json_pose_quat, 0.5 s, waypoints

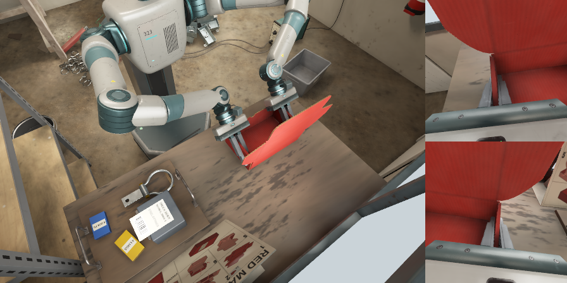R 733 -58 36, 78 -9 -61, -11 -99 0, 9. L 753 191 25, 75 -9 -65, -12 -99 0, 9. Base. Camera 940 -400 811, -39 33 -86, 64 77 0
{"right": {"position": [0.733, -0.058, 0.036], "rotation": [0.025, 0.897, -0.051, 0.439], "gripper": 0.009}, "left": {"position": [0.753, 0.191, 0.025], "rotation": [0.023, 0.907, -0.055, 0.418], "gripper": 0.009}, "base": [0.000, 0.000, 0.000]}

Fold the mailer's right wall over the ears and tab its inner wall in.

{"right": {"position": [0.733, -0.057, 0.009], "rotation": [0.024, 0.898, -0.049, 0.437], "gripper": 0.008}, "left": {"position": [0.754, 0.190, 0.012], "rotation": [0.029, 0.897, -0.062, 0.437], "gripper": 0.000}}
